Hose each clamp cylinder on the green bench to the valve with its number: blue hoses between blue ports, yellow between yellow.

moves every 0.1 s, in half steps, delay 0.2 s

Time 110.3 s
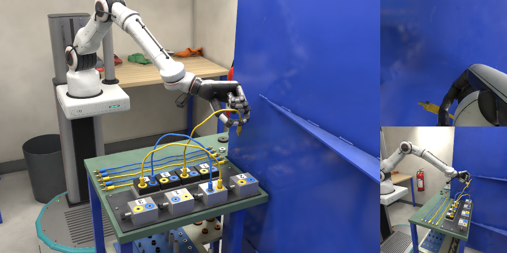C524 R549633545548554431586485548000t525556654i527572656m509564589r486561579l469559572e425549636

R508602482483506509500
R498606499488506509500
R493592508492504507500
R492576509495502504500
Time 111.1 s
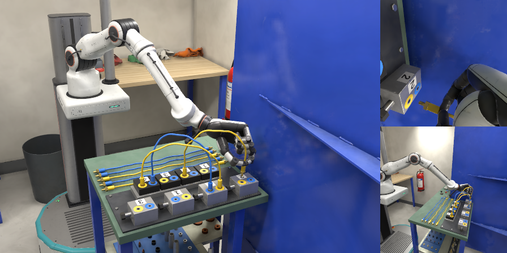C524 R553667538538547420590500543000t525556654i527572656m509564589r486561579l469559572e437570629

hold
hold
R497498501
hold
hold
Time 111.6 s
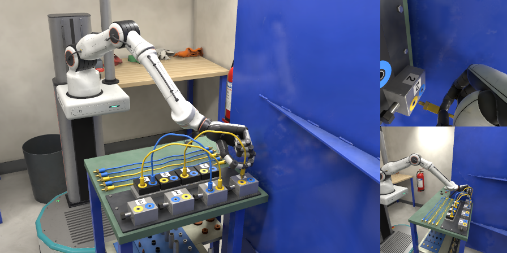C524 R553669538538547420590500543000t525556654i527572656m509564589r486561579l469559572e438572629

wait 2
R497504494
R497510489
R498508492
R498500499500500500500
hold
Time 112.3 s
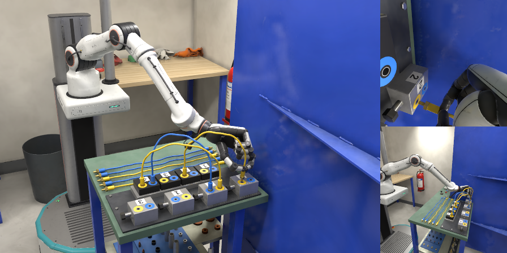C524 R553671536538547420590500543000t525556654i527572656m509564589r486561579l469559572e438574628

hold
hold
R500498500
hold
R499502502
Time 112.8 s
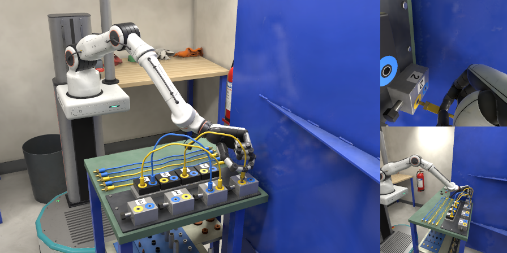C524 R553671536538547420590500543000t525556654i527572656m509564589r486561579l469559572e438574627

R499506502
R496508503
R496506503
R496504503
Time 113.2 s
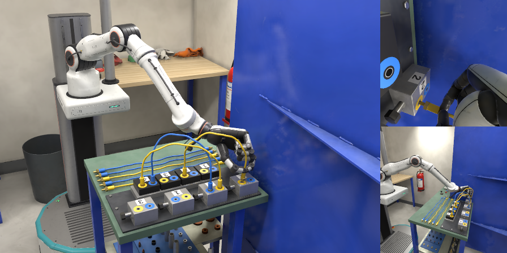C524 R553672536538547420590500543000t525556654i527572656m509564589r486561579l469559572e439575627

R496504503
R494506506
R492508507
R492508509
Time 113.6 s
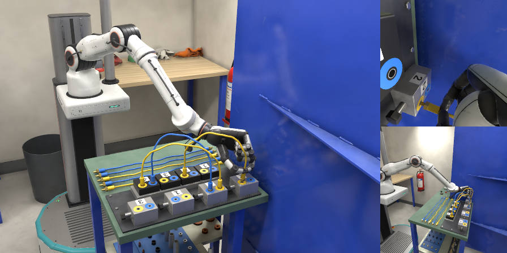C524 R553672536538547420590500543000t525556654i527572656m509564589r486561579l469559572e439576627

R491510508
hold
hold
hold
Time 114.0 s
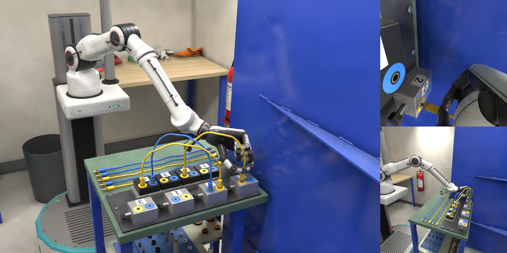C524 R552673537538547420590500543000t525556654i527572656m509564589r486561579l469559572e439575627

hold
R493514505
R492522507
R492528507
R493532505t504524486
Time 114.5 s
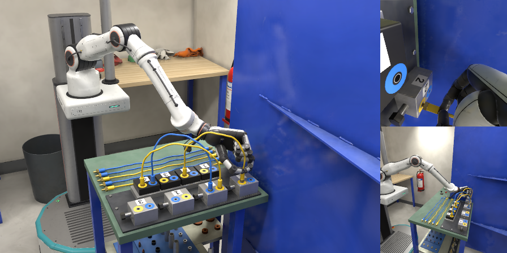C524 R552673537538546420590500543000t525556654i527572656m509564589r486561579l469559572e439575627

R493534505
R493530505
R490530506
hold
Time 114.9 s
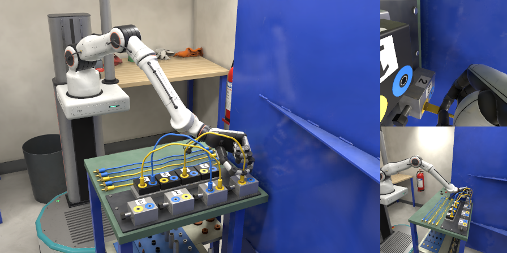C524 R552675537538546420590500543000t524556654i527572656m509564589r486561579l469559572e439577627

hold
R490516506
R492504507
R492496507
R492492507t504524486
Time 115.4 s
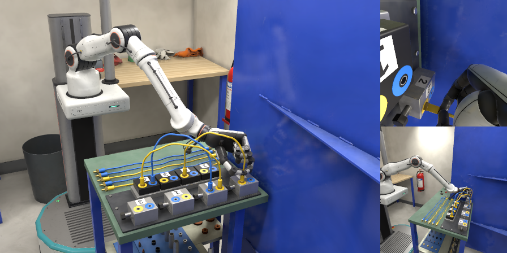C524 R552675537538546420590500543000t524556654i527572656m509564589r486561579l469559572e439576627

R493492505
hold
hold
R496494503t503521487i504480485m500500501r500500501l500500501
R496496503t501508494i501494493m500501505r500497504l500500504
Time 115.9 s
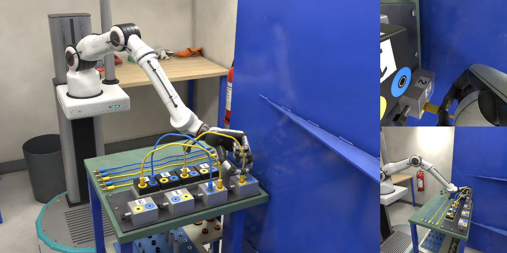C524 R552675538538547420590500543000t525556654i527572656m509564589r486561579l469559572e439575628

R496498503t500493500i498512499m500499512r500499507l501497509
Rt500486501i498518500m500499509r500498508l501496510
R497496505t500485502i498517501m500499506
R495496509i499509501m499500503l501499504
R488492521t500498500i500502500m499500503r500500503l501500502
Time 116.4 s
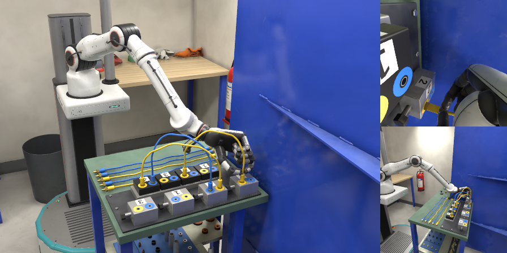C524 R551675538538547420590500543001t525550654i526583655m509563599r486559587l469556580e439575627

R480484535i500499500m500499505
R476470546i500498500m500500503r500500503
R478454552m500500503r500499502
R485432551i500499500m500500501r500499502
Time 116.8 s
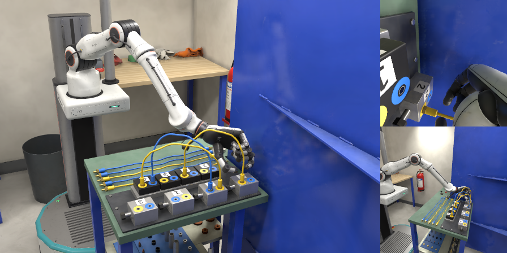C524 R549673543538547420590500543014t525542655i525592656m509562603r486558591l470555584e438570630

R490414550
R492400543
R489398540503502499500
R483408543510506494500
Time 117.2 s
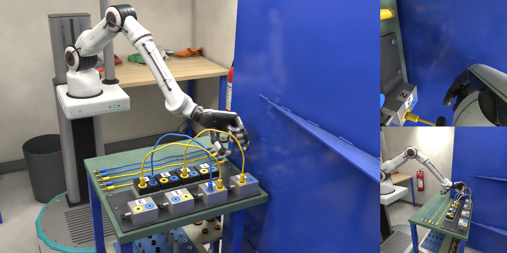C524 R546660553538546420590500543013t525542655i525591657m509562605r486557593l470555584e433556637

R475424548519510490500
R473440547526514487500
R477448545528516483500
R477454545529516482500
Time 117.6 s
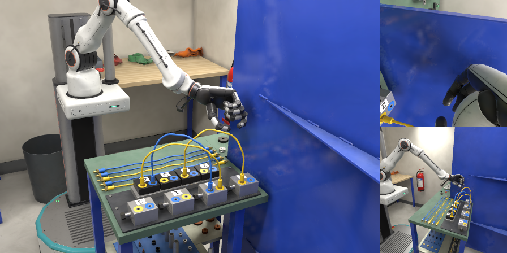C524 R543641563537550422592493539013t525543655i525591657m509562605r486557593l470555584e425542647

R475458544529516482500
R474464545529516484500
R473472547531516485500
R472482551531516485500
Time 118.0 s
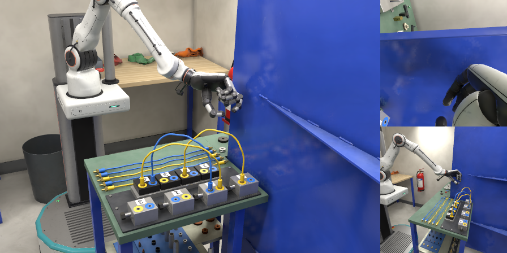C524 R539633572536560429593476527013t525543655i525591657m509562605r486557593l470555584e417534655

R472494551531516485500
R472508549532516488500
R474518545533514491500
R475526541532514493500
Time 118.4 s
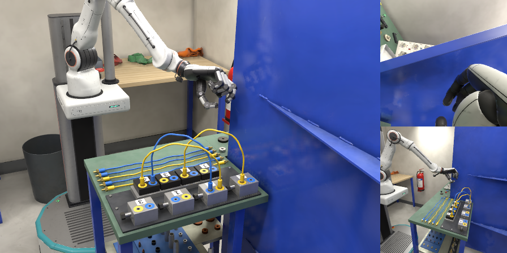C524 R533629584536572441591459506013t525543655i525591657m509562605r486557593l470555584e411529661

R476532539532516493500
R477536537532516493500
R478540536532518493500
R480540532530518492500
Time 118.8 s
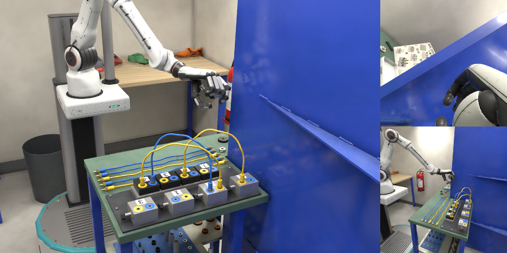C524 R527635594536582455587454485013t525543655i525591657m509562605r486557593l470555584e408527664

R481544530530518492500
R481546530531518494500
R482546529531520494500
R481546526529520493500
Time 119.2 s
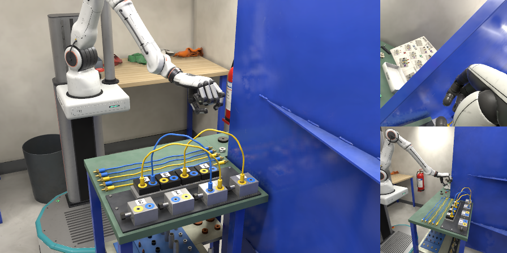C524 R523645602536588470581454463013t525543655i525591657m509562605r486557593l470555584e410528665

R481550526527522492500
R483550527527522492500
R483550527528522495500
R482552524526522494500
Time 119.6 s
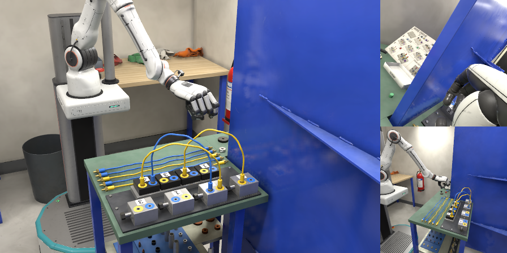C524 R520656609538591485571461441013t525543655i525591657m509562605r486557593l470555584e413529664

R482552524526524494500
R484556525526526494500
R485556523523524492500
R484566525519520495500
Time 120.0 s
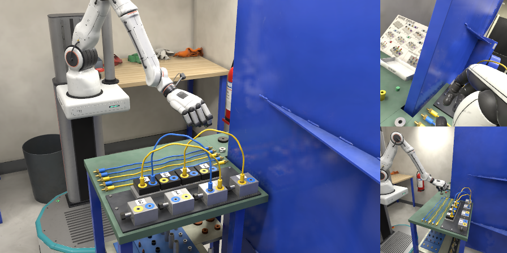C524 R517667615541591497557472423013t525543655i525591657m509562605r486557593l470555584e419532664

R484566525513516498500
R486558520507508499500
R490542513
R495520504500500500500
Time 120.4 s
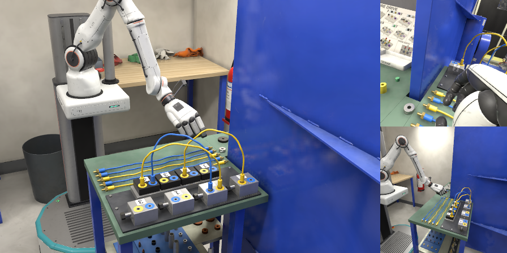C524 R514679620544590503544482412013t525543655i525591657m509562605r486557593l470555584e427538662

hold
hold
R497498501
R499502502t500502500i500497500
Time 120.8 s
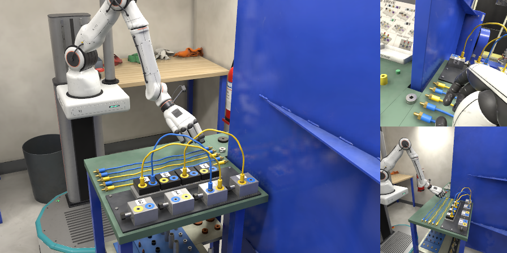C524 R513687622545589504542483411013t525543655i525591657m509562605r486557593l470555584e432541661

R507522504501498498500t500504500i501495500
R513544505t500504500
R513550505501498498500t500504500i501495500
R507538504i500495500
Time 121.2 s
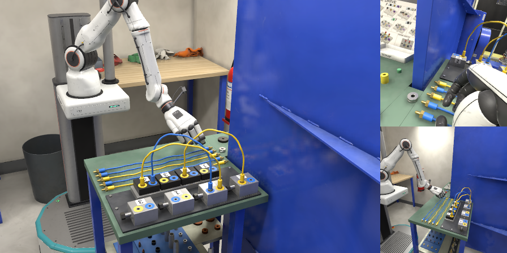C524 R514690623545589504542483411009t525545655i525587657m509562605r486557593l470555584e433543661

R502524501t500503500i500495500
R497516501t500503500i500495500
R497506501t500503500i501495500
R497504501t499503501i500495500
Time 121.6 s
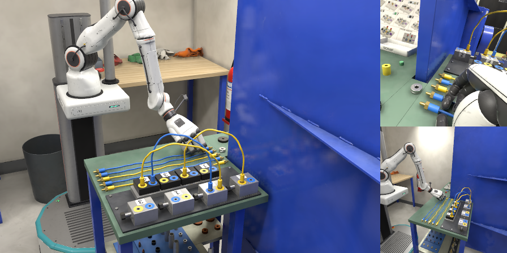C524 R516698623545589505543483411002t525549654i526582657m509562605r486557593l470555584e440550659

Rt499503501i501495500
R498504499t498503501i500495500
Rt499503500i501495499
Rt499498500i501495498
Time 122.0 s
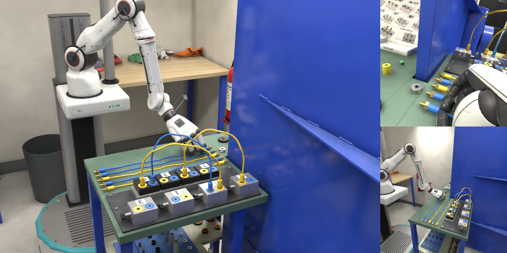C524 R516698624545589505543483411000t526553654i527576657m509562605r486557593l470555584e440550658

Rt500508497i502491495m500500498r500500499l500500499
Rt501517491i503483489m500500495r500500496l501500496
Rt503525486i505477483
Rt502525486m500500495r500500496l501501496
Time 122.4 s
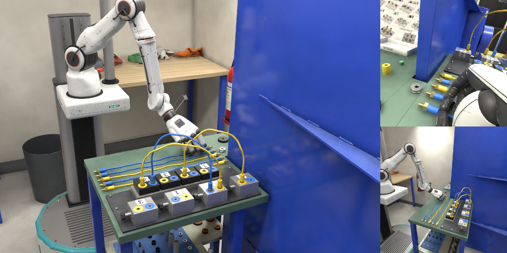C524 R516698623545589505543483411000t526554654i527574657m509562604r486557593l470555584e441550658

Ri505477483m500500496r500500496l501501496
Rm500500496r500500496
Rm500500496r499501496l500501497
R497480501497494498500m500500496r499501496l500501497
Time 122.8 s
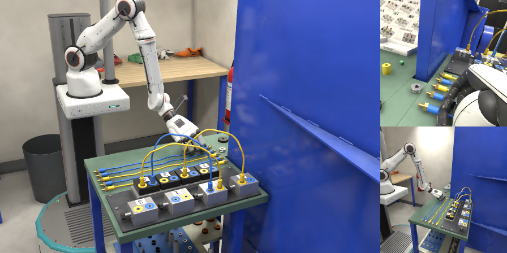C524 R516698624545589505543483411000t525555654i527574657m509562598r486557587l470556578e441550658

R495438502490482497500m500500496r499501496l500501497
R492406502487472495500i505476483m500500496r500501497l500501497
R490400501484468496500t503522488i505478485m500501496r500501497l500501497
R487410502483468497500t503525486i505476483r500502498l500501498
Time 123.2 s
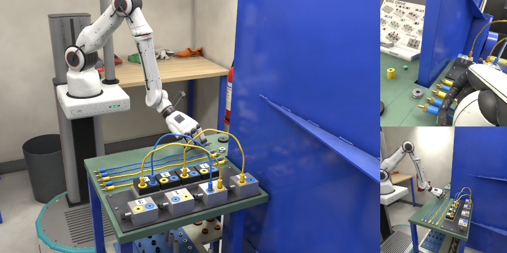C524 R516690624546588505550478416000t525555654i527574657m509562593r486558582l470558575e437547659

R487410502481468496500m500502498l500501499
R486410501480468495500i506475482r499502499
R485412503479468493500t503525485r499502499
R484412505478470494500
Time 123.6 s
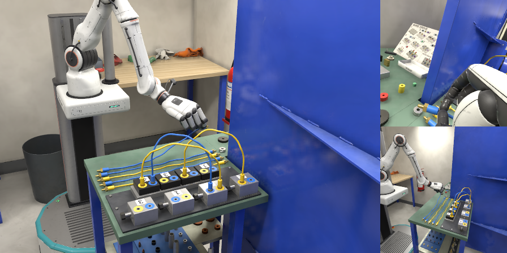C524 R514671624547588503567467434000t526555655i527574658m509564589r486559580l469559572e422535660

R478416506478472494500
R476416505478472494500
R474416506477472496500
R473416508474474497500
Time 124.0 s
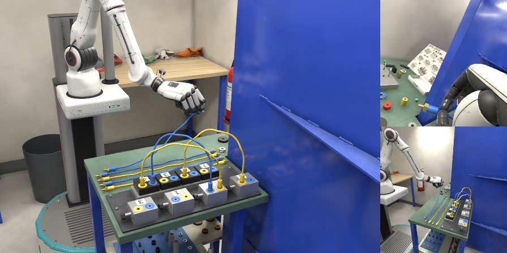C524 R510653625551586499577454456000t525555655i526574658m509564589r485561579l469559572e407527665

R470416508472476496500
R467416506471478498500
R467420502470480497500
R467420489467484497500
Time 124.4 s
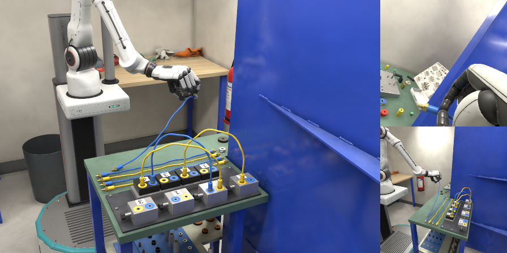C524 R505635626554584491582446481000t526555655i526574658m509564589r485561579l469559572e391521673

R471428470467490497500
R479448444466496499500
R492480420464502503500
R506508404465504505500
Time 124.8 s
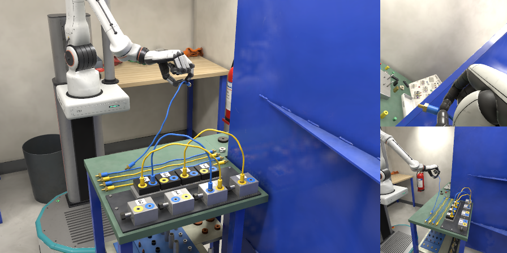C524 R499619621557579476581442503000t526556655i526574658m509564589r485561579l469559572e378520683

R512528401468506507500
R513538404467506509500
R513546408466506511500
R511552412465508513500
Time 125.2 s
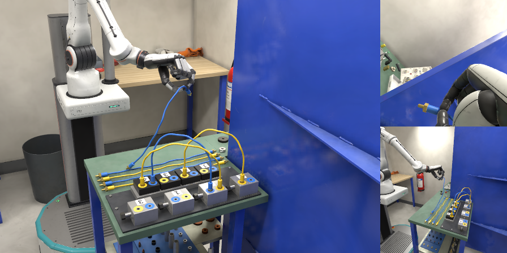C524 R500620603553574458584447514000t526556655i526574658m509564589r485561579l469559572e384520677

R507556414466508515500
R504562420468506516500
R500566422468506516500
R499572424469504519500
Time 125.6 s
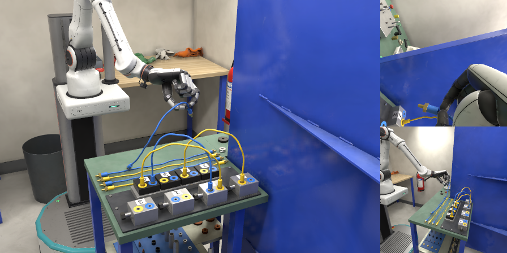C524 R503633580543565438590463523000t526556655i526574658m509564589r485561579l469559572e396524663

R499576428469504522500
R504582436471504523500
R512586442474502522500
R519580454479500518500
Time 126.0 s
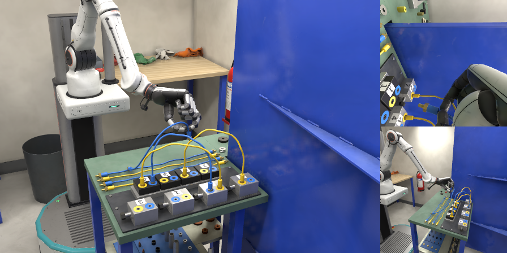C524 R502649563532556423595483527000t526556655i526574658m509564589r485561579l469559572e407532650

R525568468483500513500
R523550483491500508500
R521536491495500504500
R512520495
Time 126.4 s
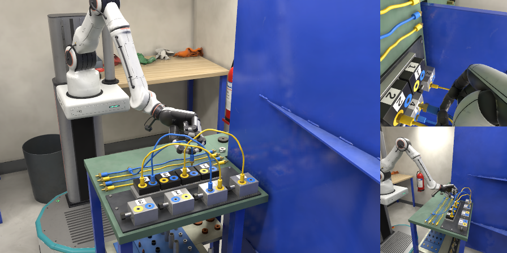C524 R507665553525548416596498528000t526556655i526574658m509564589r485561579l469559572e419543639

R504508500
hold
Rt502522488i505478485r500501499l500500499
Rt501517491i504482488m500501498r500502498l500501498
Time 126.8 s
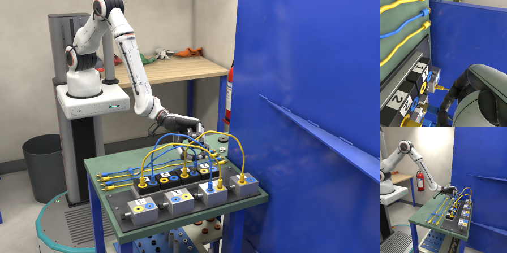C524 R509669552525547415596500528000t526556655i526574658m509564589r485561579l469559572e423548636

Rt500513493i503485491
Rt500512494i503486492l501500500
Rm500499501
Ri503486491r500499501
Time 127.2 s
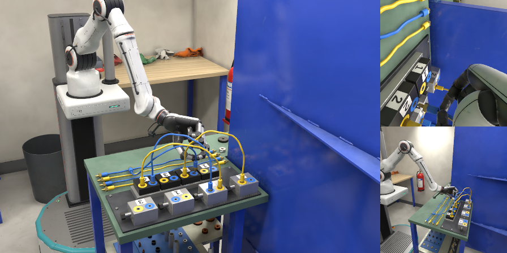C524 R509669552525547415596500528000t526555655i527574658m509565587r486562578l468560570e423548636

hold
Rl501500501
R497500501m500500501
R492502502
R489504503
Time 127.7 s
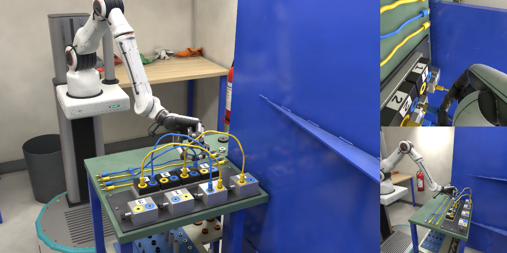C524 R509669552525547415596500528000t526555655i526574658m509564588r486561579l469560572e423548636

hold
hold
hold
hold
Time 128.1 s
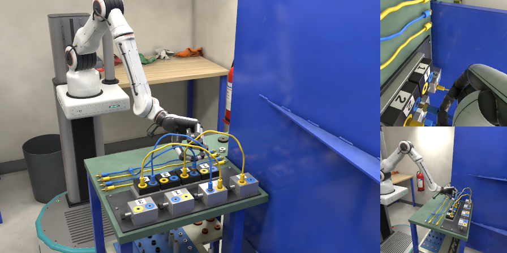C524 R508670552525547415596500528000t526555655i526574658m509564589r486561579l469560572e423548636

hold
R496498503
R496504503
R497510501
R497512501
R498508503
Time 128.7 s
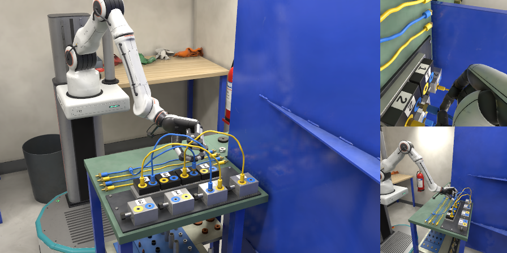C524 R508671553525547416596500528000t526555655i526574658m509564589r486561579l469560572e423548636

R497510505t501515492i504484489
R495512504t501518490i504482487
Rt502520489i505479486
Rt502522487i505477484
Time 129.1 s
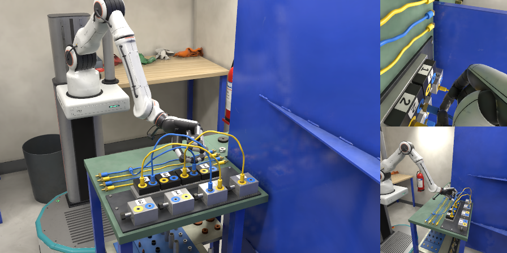C524 R508672553525547415596500528000t526555655i526574658m509564589r486561579l469560572e424550635

Rt503524486i506475482
Rt503526485i506474481
R496506503
R496512503
R496520503
R496526503
